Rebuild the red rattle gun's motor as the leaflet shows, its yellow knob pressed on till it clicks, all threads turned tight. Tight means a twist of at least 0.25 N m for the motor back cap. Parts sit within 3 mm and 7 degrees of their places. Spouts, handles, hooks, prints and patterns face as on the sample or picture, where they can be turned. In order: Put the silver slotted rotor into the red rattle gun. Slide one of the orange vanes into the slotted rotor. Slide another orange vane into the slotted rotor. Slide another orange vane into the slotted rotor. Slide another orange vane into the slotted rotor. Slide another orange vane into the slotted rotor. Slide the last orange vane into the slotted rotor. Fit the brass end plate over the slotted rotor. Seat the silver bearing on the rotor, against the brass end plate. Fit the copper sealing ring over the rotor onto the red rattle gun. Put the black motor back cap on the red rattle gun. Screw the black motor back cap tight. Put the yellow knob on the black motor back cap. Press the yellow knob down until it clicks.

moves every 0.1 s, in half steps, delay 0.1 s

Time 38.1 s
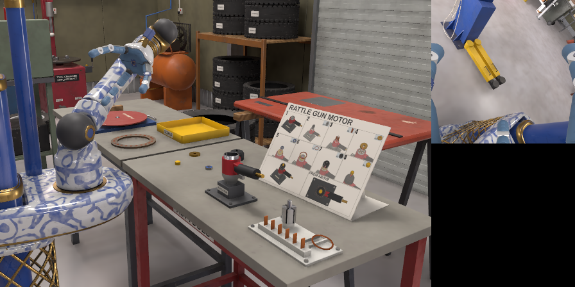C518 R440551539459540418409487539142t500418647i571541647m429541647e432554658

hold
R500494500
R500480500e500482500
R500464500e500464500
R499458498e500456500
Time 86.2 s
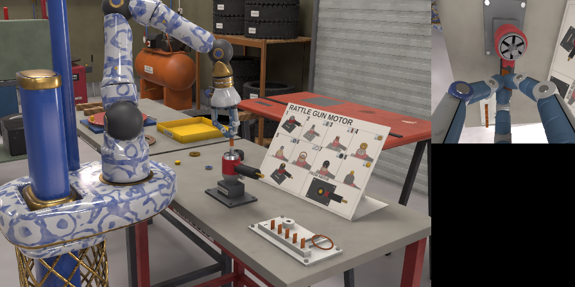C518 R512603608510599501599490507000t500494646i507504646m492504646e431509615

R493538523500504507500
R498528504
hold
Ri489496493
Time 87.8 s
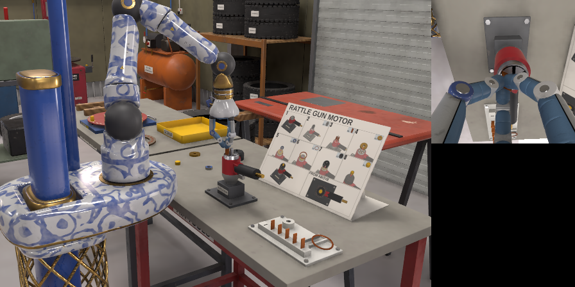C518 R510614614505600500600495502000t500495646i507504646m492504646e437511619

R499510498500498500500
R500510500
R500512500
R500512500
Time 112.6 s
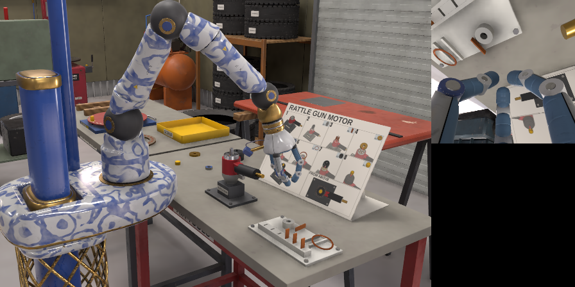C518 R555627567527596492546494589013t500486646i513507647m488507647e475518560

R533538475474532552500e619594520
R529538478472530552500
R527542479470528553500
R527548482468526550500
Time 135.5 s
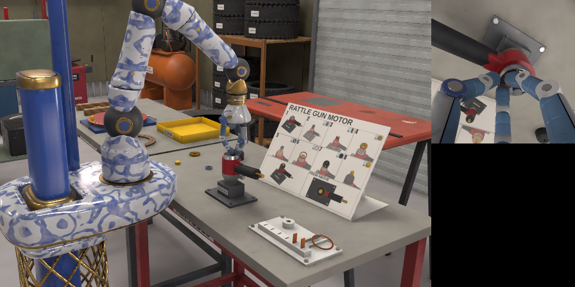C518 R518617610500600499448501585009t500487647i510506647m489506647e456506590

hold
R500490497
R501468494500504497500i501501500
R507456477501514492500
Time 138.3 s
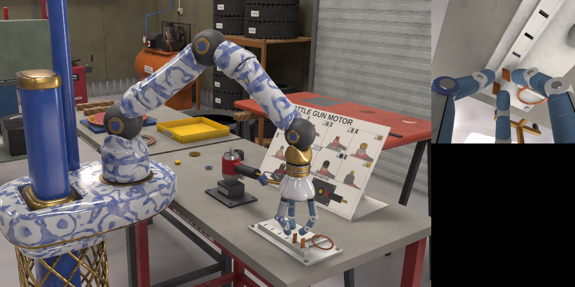C518 R552642526500600499585500553024t500480647i517510647m483510647e498534566

R500510500t500504500i496498500m504498500
R499518498t500504499i495497498m504497498
R499520498t500502500i498499500m502499500
R498516501t500502499i497498499m502499499
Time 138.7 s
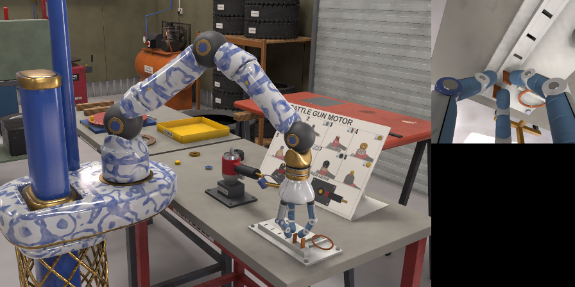C518 R552645525500600499585500553017t500484646i514508646m486508646e498535565

R498510501t500505498i494497497m506497498
Rt500501500i499499500m500499500
Rt500502499i497498498m503498498
Rt500498502i503502502m498501502
Ri498499500m502499500
Rt500498501m502499500
Ri498499500m502499500
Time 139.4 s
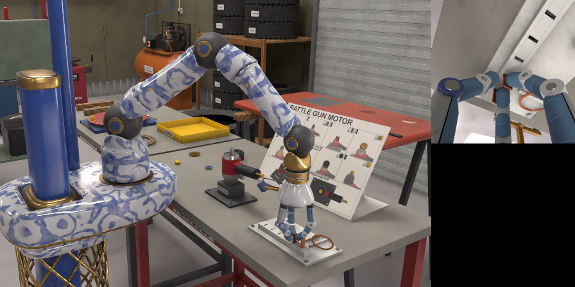C518 R552647526500600499585500553012t500485647i511507646m488507646e499536565

Ri498499500m502499500
Ri498499500m502499500
Rm502499500
Ri498499500m502499500
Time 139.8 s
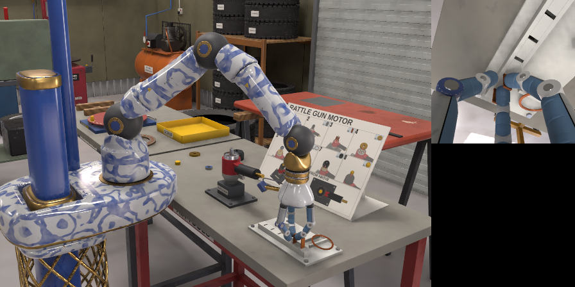C518 R552647526500600499585500553009t500484647i509505646m491505646e499536565

Rm502499500
Ri498499500
Rm502499500
Ri498499500m503500500
hold
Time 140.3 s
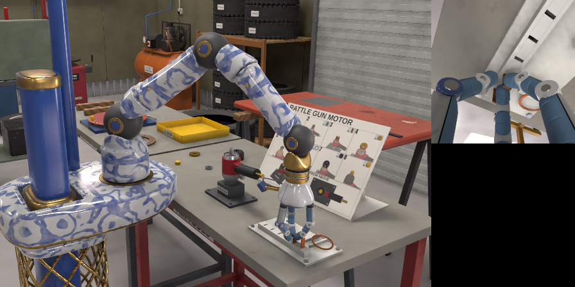C518 R552647526500600499585500553007t500484647i508504646m491505646e499536565

Ri497499499m504500499
R500496500m505499498
R500476500500498500500
R498452504499492498500
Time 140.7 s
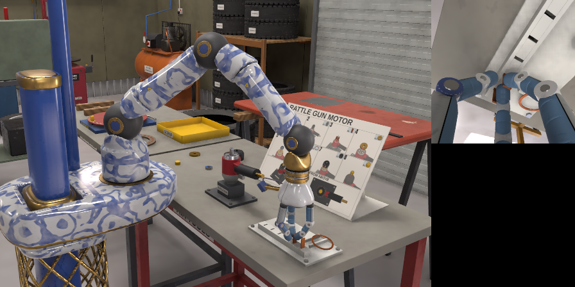C518 R552646526500600499585500553007t500484647i508504647m492504647e499535565

R491430524493472488500
R480422550487450477500
R472426569479438469500
R466432581475430467500
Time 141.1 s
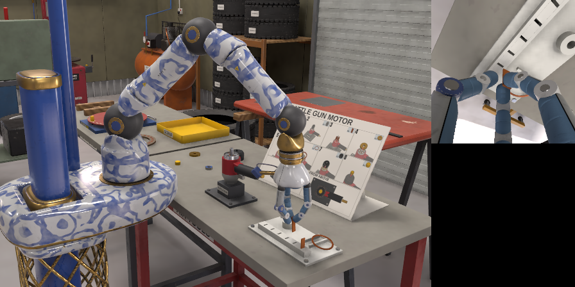C518 R550634530509599496573496569007t500484647i508504647m493504647e489524569

R465440589475424474500
R465444592476422488500
R467450595478420501500
R465452597480418507500
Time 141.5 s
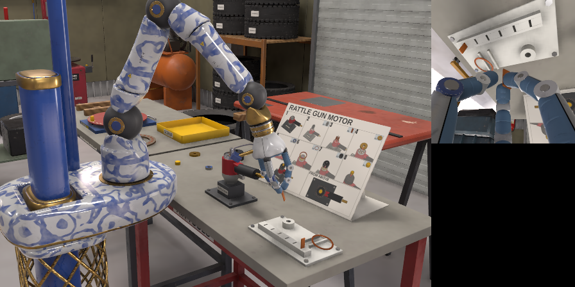C518 R544620548532594489526502596007t500484647i508504647m493504647e466509578

R465456597482416509500
R465458597480414507500
R465462597482416506500
R464464601483416508500
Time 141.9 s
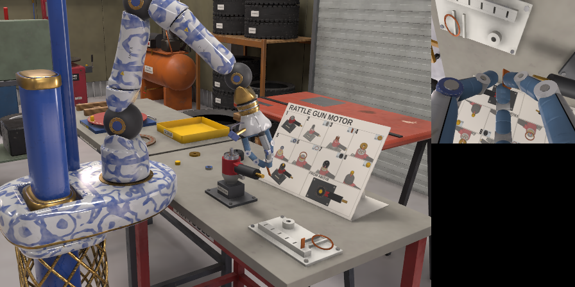C518 R537611569533594495466517593007t500484647i508504647m493504647e450505582

R465466602484418509500
R466470604485418514500
R468476603489422526500
R469482604488424537500
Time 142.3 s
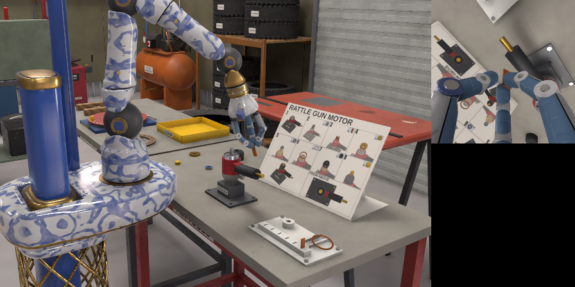C518 R529604590529596501419524554007t500484647i508504647m493504647e440504585

R472500599489430538500
R473518591491438534500
R484536558497460522500
R492544526500480510500
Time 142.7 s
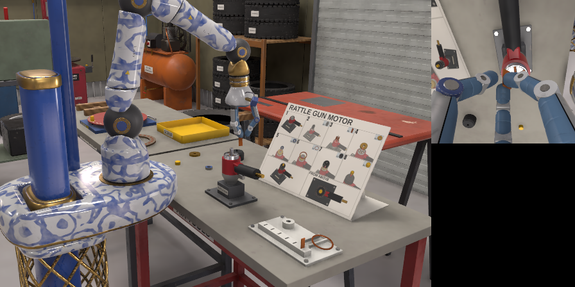C518 R522603611504600501400504505007t500484647i508504647m493504647e450505588

R496530505500492503500
R500510500500498500500
hold
hold
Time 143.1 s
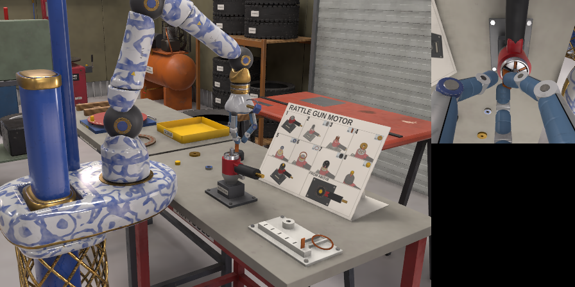C518 R521610614500600500400500495007t500484647i508504647m493504647e455506589

R500500500
R496504501499504498500
R496508501498506497500
R497510500
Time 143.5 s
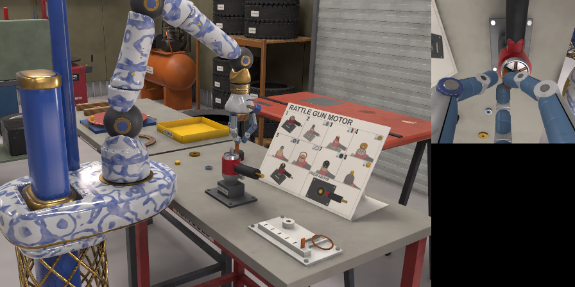C518 R521610614500600500400500497007t500484647i508504647m493504647e455506589

R499510498497502500500
R500512500
R498512501500500500500
R498512501
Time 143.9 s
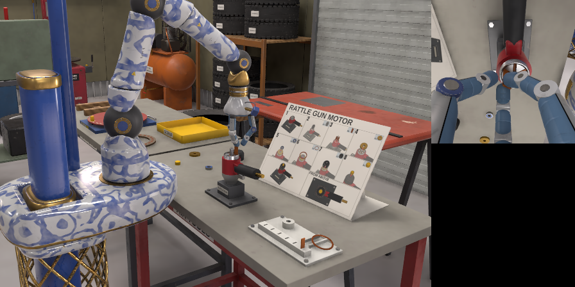C518 R521612614501600498400501499007t500484647i508504647m493504647e456506590

R500510500500498500500
R500510500500496500500
R501512502
R500512500500498500500
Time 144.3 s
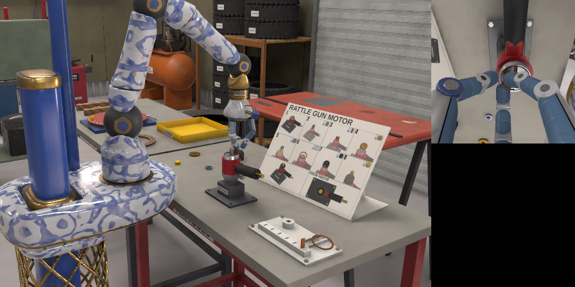C518 R520615614501600498400501497007t500484647i508504647m493504647e457506590

R500512500500498500500
R500512500
R500510500
hold
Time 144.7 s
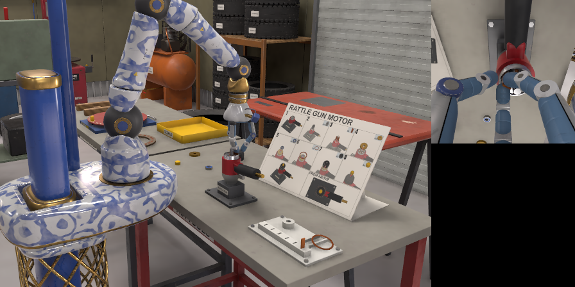C518 R520617614501600499400501496007t500484647i508504647m493504647e459507590

hold
hold
Ri498499499m501499499
R500498500i499500500m501500500
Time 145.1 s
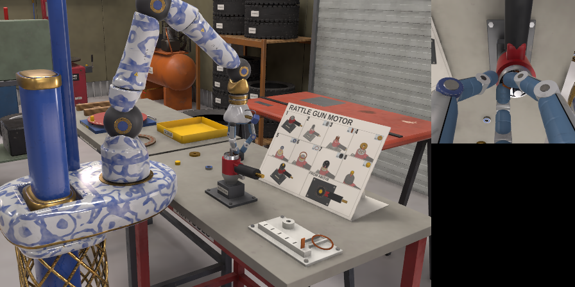C518 R520618614501600499400501496007t500484647i509504647m493504647e459507590

R500496500t500499500i501500500m499501500
Rt500498500i501501500m499501500
R502498499t500497500i502501500m498502500
Rt500497500i502502500m498502500
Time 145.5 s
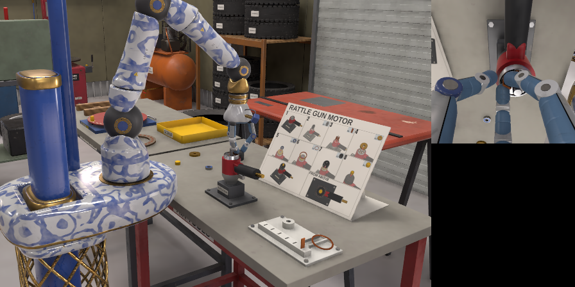C518 R520617614501600499400501496009t500483647i510504647m491505647e459507590

Rt500494500i507505500m493505500
Rt500497500m492504500
Rt500499500
R502488499500504500500t500502500
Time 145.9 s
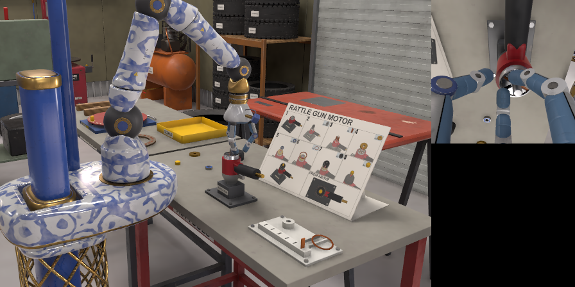C518 R521617614501600499400501496022t500478647i515508647m485509647e459507590

R502466496502510499500
R509456473504522492500
R521462439509542478500
R531478411513558470500
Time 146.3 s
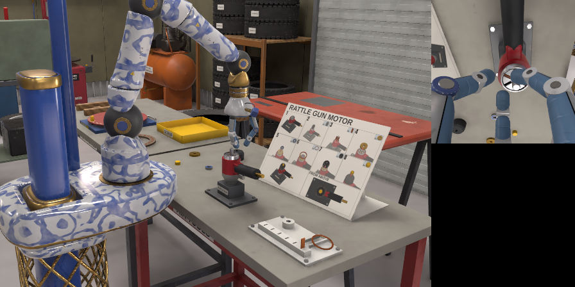C518 R522611610506600500400506508024t500480647i517509647m483510647e455506589

R534492399515568463500
R534504396515572466500
R536512395514576479500
R540518394514580489500
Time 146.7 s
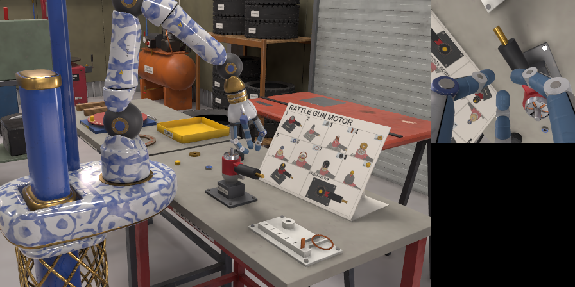C518 R530610589530596502420523556024t500480647i517509647m483510647e444504585

R541522396514580495500
R540526397516582495500
R538530395518584497500
R541532396518584494500
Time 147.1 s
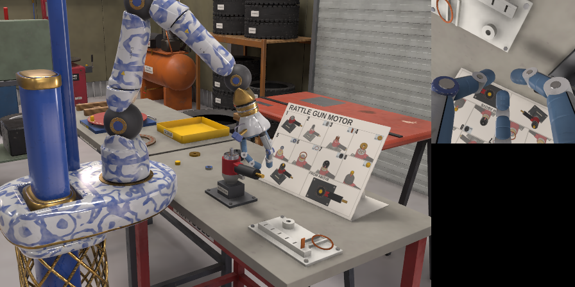C518 R538614567533594496466516593024t500480647i517509647m483510647e453505582

R540534397517582492500
R539538400518580494500
R539542400519580495500
R539544403521578504500
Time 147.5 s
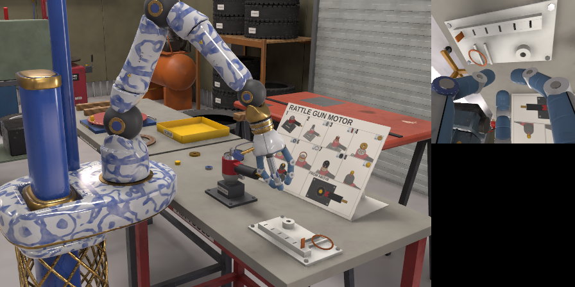C518 R546622546532594490524503597024t500480647i517509647m483510647e467510578

R539548403525574519500
R538554411526568531500
R537560419524562535500
R527560439516552528500
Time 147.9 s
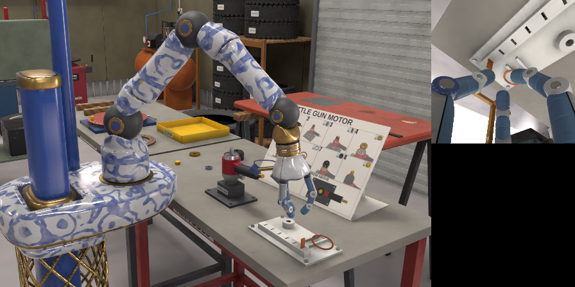C518 R554632526512599495570496572024t500480647i517509647m483510647e487523570

R515556463509536516500
R505538484504518505500
R502518496500508500500
hold
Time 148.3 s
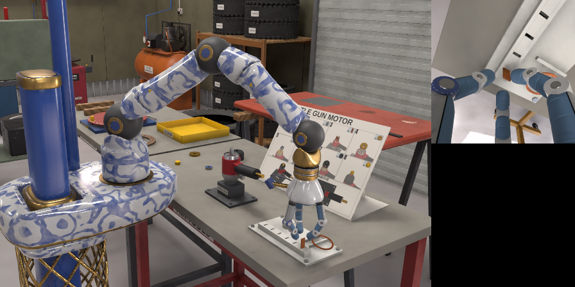C518 R556642519500600500584500554024t500480647i517509647m483510647e500538563

hold
hold
hold
R499510498t500503500i496498500m503499500
R499520498t500502499i496498498m503499498
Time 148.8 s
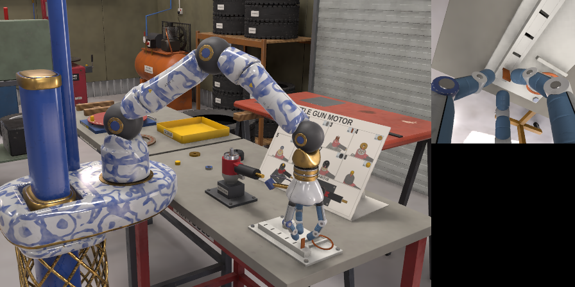C518 R556642519501600499585500553024t500480647i517509647m483510647e501538563

R499522498t500505498i492496496m508496497
R500516500t500501500i499500500m501500500
R500508500t500502499i497498499m503498499
Rt500504499i494497498m505497498
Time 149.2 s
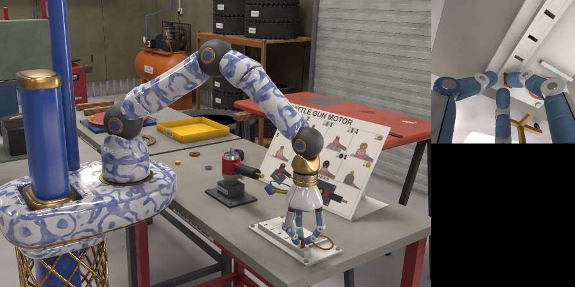C518 R556646519501600499585500553013t500484645i511506645m488507645e502540562

R500500500t500499501i501501501m499501501
Rt500501500i499499500m501499500
Rt500497501i498499500m502499500
Rt500498501i498499500m502499500
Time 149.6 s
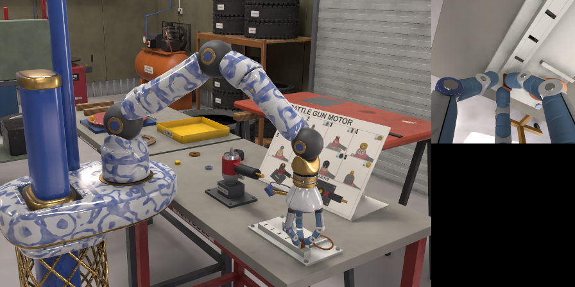C518 R556647519501600499584500554011t500485646i510506645m489507645e502540562

Ri498499500m502499500
Ri498499500m502499500
hold
Rm502499500
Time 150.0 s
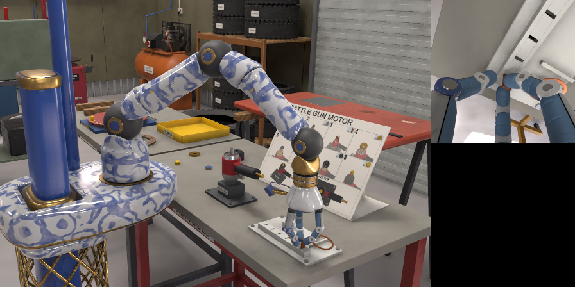C518 R556647519501600499584500554009t500483647i508505645m491505645e502540562

Ri498499500m502499500
hold
Rm502499500
Ri497500500
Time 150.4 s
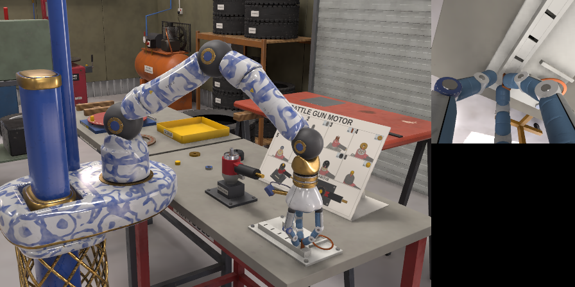C518 R556647519501600499584500554008t500483647i508504646m491505646e502540562

Rm503500500
hold
hold
R500478500
R498452504499506498500
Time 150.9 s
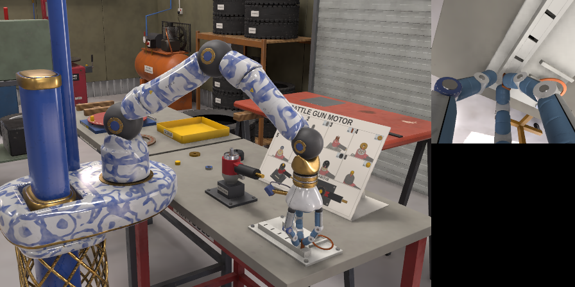C518 R556646519501600499584500554008t500483647i507504647m491505647e502540562

R489432526496524488500
R479424551492542476500
R469428571492556463500
R463436583496562455500
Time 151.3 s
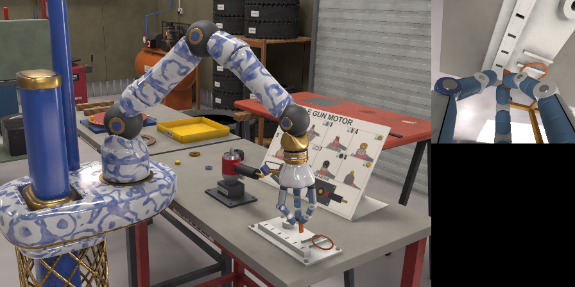C518 R554632526513599494593490535008t500483647i507504647m491505647e494528569

R459444591505568461500
R460450596517568472500
R463454596526570485500
R464456595531570491500
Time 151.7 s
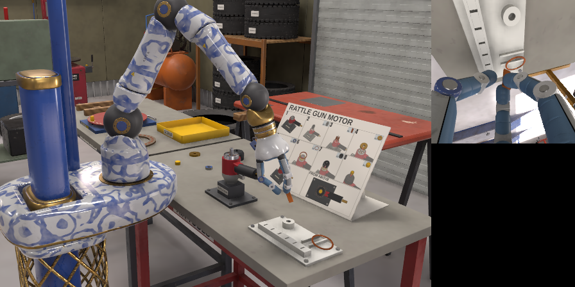C518 R546620545534593488593465486008t500483647i507504647m491505647e472512583

R463458596535572496500
R461460597535574496500
R461462597534576499500
R461464600536574501500
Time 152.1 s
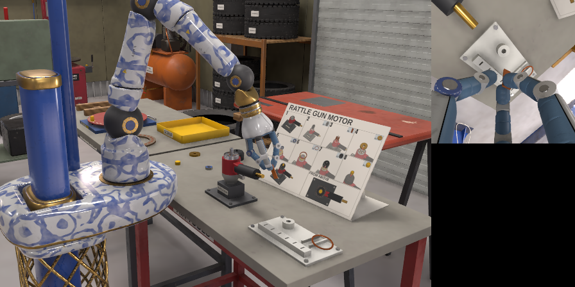C518 R538612566534594493569470434008t500483647i507504647m491505647e456506589

R461468600536574501500
R462470599534572502500
R462472599533572507500
R462474602529572515500
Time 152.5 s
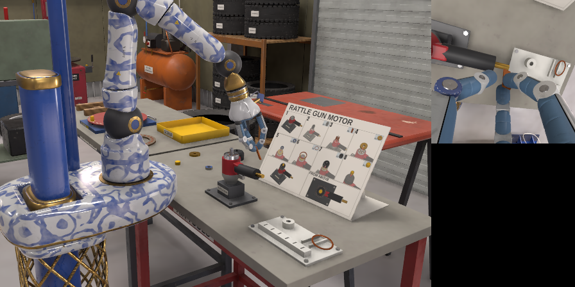C518 R530605587532595500525492403008t500483647i507504647m491505647e442504582

R463480603522570529500
R463488603513568540500
R468504600506562541500
R471520587501554534500
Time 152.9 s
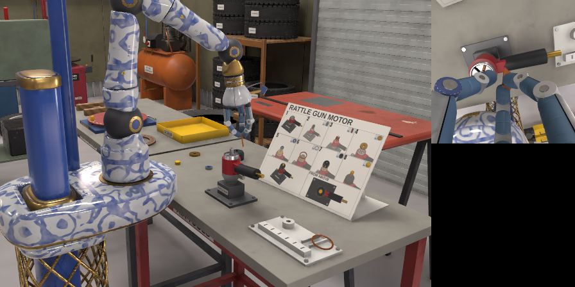C518 R522602609512599501475504403008t500483647i507504647m491505647e443504585

R481536555499536521500
R493542523499518508500
R498530504
R500512500501502502500
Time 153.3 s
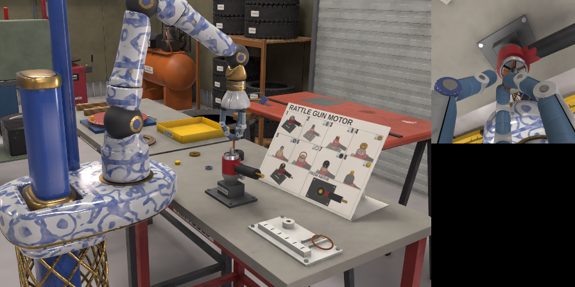C518 R518609619500600499454499411008t500483647i507504647m491505647e451506597

hold
hold
hold
R499502498502504499500
R499506498502508499500
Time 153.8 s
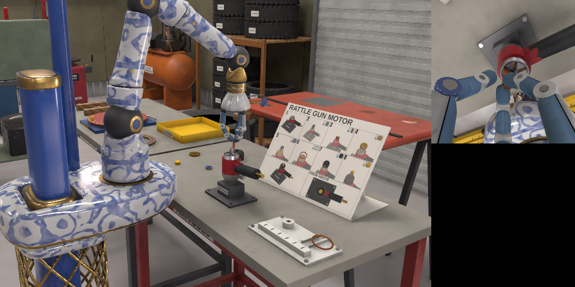C518 R518610619499600499454499411008t500483647i507504647m491505647e452506598

R499510498
R500512500500504500500
R500512500
R499510498500498500500
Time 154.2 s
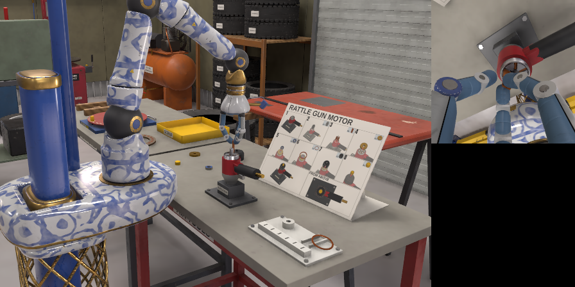C518 R518612619500600500450500413008t500483647i507504647m491505647e452506598

R499510498
R500512500500496500500
R500512500500496500500
R498512501500496500500
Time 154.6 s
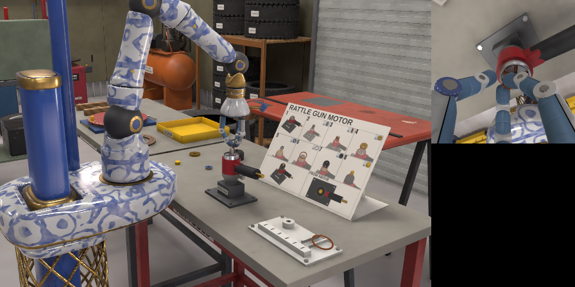C518 R518614618499600500451500413008t500483647i507504647m491505647e453507599

R498510501
R500510500500498500500
R500512500e502504513
R500512500
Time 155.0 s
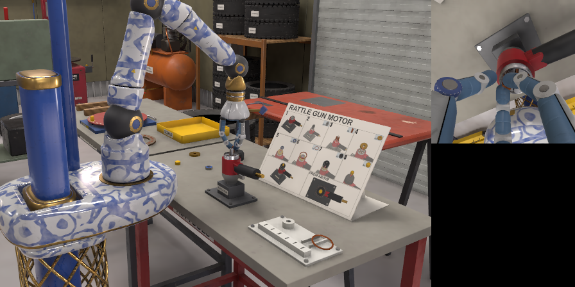C518 R518616619499600500453500412008t500483647i508504647m491505647e454507600

hold
hold
hold
Ri498499499m502499499
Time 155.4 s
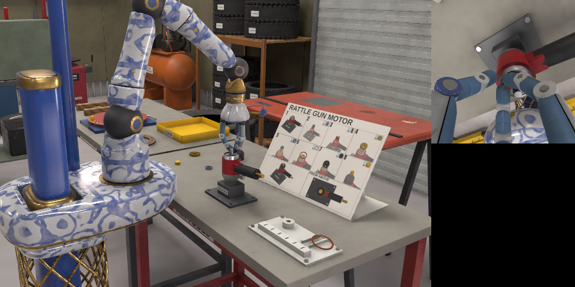C518 R518618619499600500453500412008t500483647i508504647m492505647e454507602

R500498500i499500500m501500500
R500496500t500499500i501500500m499500500
R500496503t500498500i501501500m499501500
Rt500497500i502501500m498501500
Rt500497500i502502500m497502500
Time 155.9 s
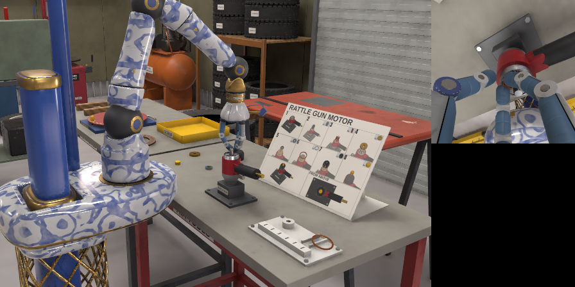C518 R518617619499600500453500412011t500481647i509505647m491505647e454507602

Rt500495500i506504500m493504500
Rt500498500i508505500m493504500
R500498500t500501500
R500486500t500503500i503502500
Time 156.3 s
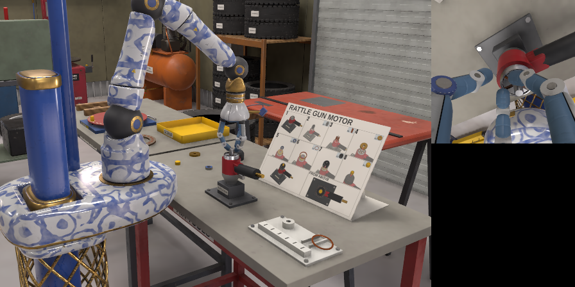C518 R518617619499600500453500412023t500477647i515509647m484509647e454507602

R502474499
R502468499
R500468500
R500480500
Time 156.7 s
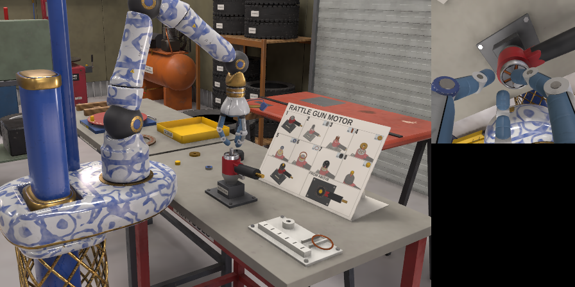C518 R518612619500600500453500412024t500480647i517510647m483510647e452507599

hold
hold
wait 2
Rt500493503i507504502m494504502
Rt500473506i523513505m477513505
